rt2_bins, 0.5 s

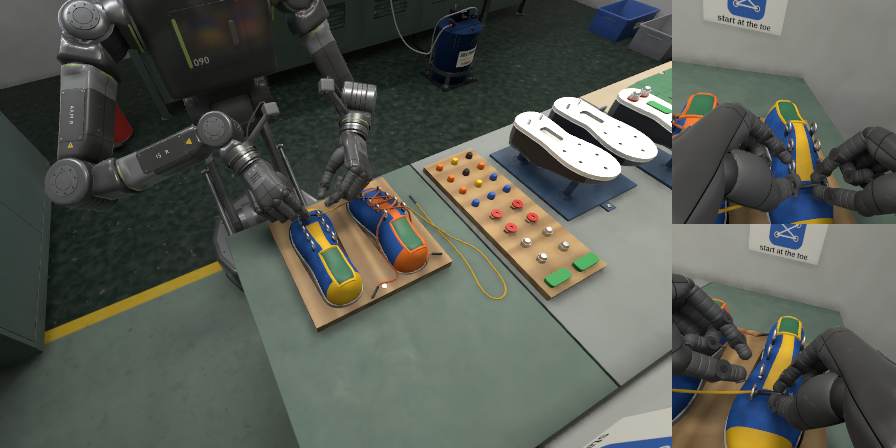R 516 24 86, 31 45 -84, 95 -12 29, 0, tips 15 38 124, 16 54 126, 6 45 66, -10 42 58, -22 40 53. L 519 75 112, 19 -77 -61, -98 -13 -13, 4, tips 15 -34 124, 15 -61 126, 7 -44 74, -10 -40 66, -22 -40 59. Base. Camera 934 -85 604, -56 24 -80, 44 90 -4

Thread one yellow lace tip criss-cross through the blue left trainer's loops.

0 132 122 135 145 91 150 255 128 128 128 128 128 128 128 128 128 128 128 128 128 128 128 128 127 131 122 129 130 245 128 128 128 128 128 128 128 128 128 128 128 128 128 128 128 128 128 128
